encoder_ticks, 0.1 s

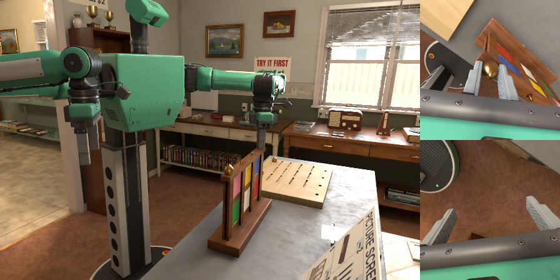R joints 103 81 -93 123 -83 97 -12, 437 -411 320, 0 0 -100, 82 -58 0, 110. L joints 87 40 -86 108 88 -92 113, 553 157 252, 0 0 -100, 72 -70 0, 24. Torso joints 725. Base. Camera 1106 -704 527, -66 71 -25, 73 68 1
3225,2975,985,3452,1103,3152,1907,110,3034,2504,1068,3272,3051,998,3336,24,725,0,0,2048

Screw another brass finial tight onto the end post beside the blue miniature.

3225,2975,985,3452,1103,3152,1907,110,3034,2503,1068,3269,3051,997,3301,0,725,0,0,2048
